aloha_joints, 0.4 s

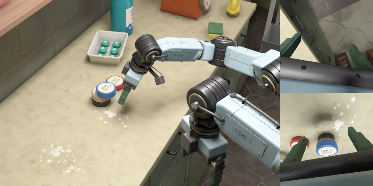R joints -22 67 37 107 -122 94 -135, 338 -609 85, 24 -25 -94, 71 70 0, 94. L joints 116 3 -91 75 115 -97 74, 419 -49 289, 0 0 -100, 0 100 0, 110. Torso joints 307. Camera 881 540 1078, -36 -70 -62, -90 44 2
[2.026, 0.051, -1.581, 1.311, 2.009, -1.697, 1.287, 1.00, -0.388, 1.174, 0.648, 1.867, -2.132, 1.645, -2.353, 0.85, 0.307]

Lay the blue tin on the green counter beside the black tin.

[2.026, 0.052, -1.581, 1.313, 2.009, -1.696, 1.288, 1.00, -0.296, 1.348, 0.535, 1.631, -2.011, 1.549, -2.431, 0.86, 0.307]
